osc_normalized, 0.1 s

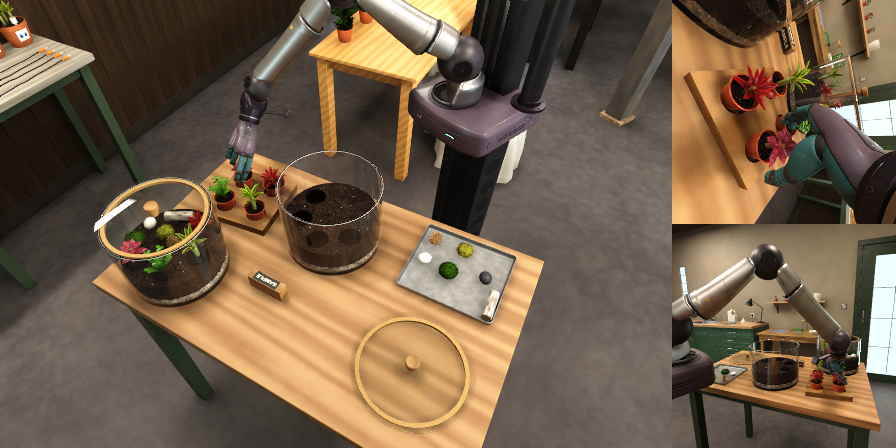R 606 -287 84, 34 -24 -91, 57 82 0, 81, tips 15 -1 124, 24 95 126, 6 94 125, -10 40 66, -21 39 60. Base. Camera 924 678 930, -36 -55 -75, -81 59 -4

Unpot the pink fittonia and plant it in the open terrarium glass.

[0.000, 0.000, -0.005, 0.000, 0.000, 0.000, -0.51, -0.001, 0.039, 0.001, 0.001, -0.032, 0.001, 0.000, -0.037, 0.000, 0.000, 0.000, 0.000, 0.000, 0.000, 0.000, 0.000, 0.000, 0.000]
